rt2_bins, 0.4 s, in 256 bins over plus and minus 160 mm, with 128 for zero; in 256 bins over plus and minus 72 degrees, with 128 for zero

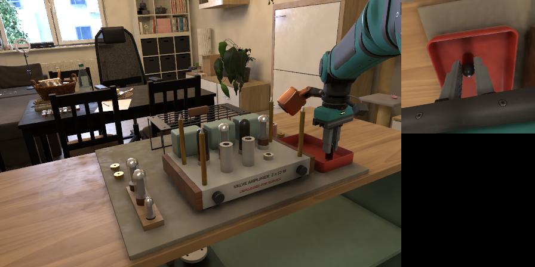R 397 -605 61, 0 0 -100, 28 96 0, 19. Camera 146 177 399, 65 -67 -35, -73 -68 -6

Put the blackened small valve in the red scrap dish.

0 128 127 128 128 128 128 179
